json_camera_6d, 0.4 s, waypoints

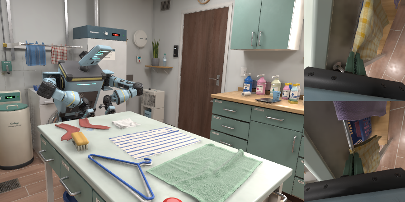R -438 188 1652, 49 83 -28, -51 53 68, 2. L -316 170 1751, 29 84 -46, -49 54 68, 3. Base. Camera 1300, 3 -98 -20
{"right": {"position": [-0.438, 0.188, 1.652], "rotation": [-0.713, 0.189, -0.676, -0.505, 0.530, 0.681], "gripper": 0.002}, "left": {"position": [-0.316, 0.170, 1.751], "rotation": [-0.820, -0.028, -0.572, -0.493, 0.543, 0.680], "gripper": 0.003}, "base": [0.000, 0.000, 0.000]}

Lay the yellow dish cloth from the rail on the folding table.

{"right": {"position": [-0.438, 0.187, 1.653], "rotation": [-0.712, 0.190, -0.676, -0.505, 0.530, 0.681], "gripper": 0.005}, "left": {"position": [-0.317, 0.169, 1.752], "rotation": [-0.820, -0.028, -0.572, -0.493, 0.542, 0.680], "gripper": 0.006}, "base": [0.000, 0.000, 0.000]}
